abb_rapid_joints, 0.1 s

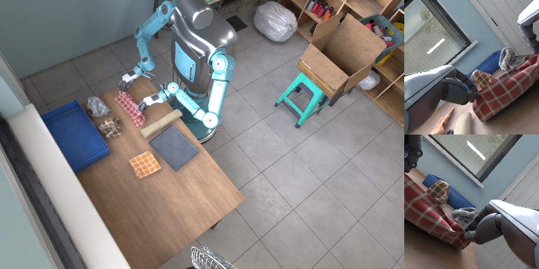R joints 31 33 -60 121 -29 -72 74, 506 -112 69, 53 5 -85, 85 -3 53, 0, tips 12 34 125, 18 48 124, 5 50 125. L joints 41 34 -72 125 -25 -77 78, 492 81 88, 52 -10 -85, -85 3 -53, 0, tips 16 -48 123, 22 -59 125, 4 -44 121. Torso joints 255. Base. Camera 932 908 1505, -39 -31 -87, -78 61 13
T_ROB_R: MoveAbsJ [31.0,32.9,-60.3,121.4,-28.6,-72.0,74.2], vmax, fine, tool0;
T_ROB_R: g_MoveTo 0.0;
T_ROB_R: Set_thumb [11.6,34.3,125.1];
T_ROB_R: Set_index [17.6,48.0,124.5];
T_ROB_R: Set_middle [4.6,49.8,125.1];
T_ROB_L: MoveAbsJ [41.2,34.0,-71.6,124.8,-25.0,-77.2,78.2], vmax, fine, tool0;
T_ROB_L: g_MoveTo 0.0;
T_ROB_L: Set_thumb [16.1,-48.4,122.5];
T_ROB_L: Set_index [21.9,-59.5,124.6];
T_ROB_L: Set_middle [4.3,-43.7,121.4];
Set_torso [255.5];
Set_base [0.0,0.0,0.0];

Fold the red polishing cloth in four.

T_ROB_R: MoveAbsJ [29.0,33.8,-62.6,121.4,-33.7,-71.6,77.5], vmax, fine, tool0;
T_ROB_R: Set_thumb [17.5,60.4,115.3];
T_ROB_R: Set_index [19.1,36.2,118.6];
T_ROB_R: Set_middle [4.8,42.6,121.1];
T_ROB_L: MoveAbsJ [37.9,34.4,-73.6,124.8,-31.1,-76.7,80.5], vmax, fine, tool0;
T_ROB_L: Set_thumb [17.9,-68.6,112.0];
T_ROB_L: Set_index [20.1,-44.6,118.7];
T_ROB_L: Set_middle [4.7,-42.2,120.9];
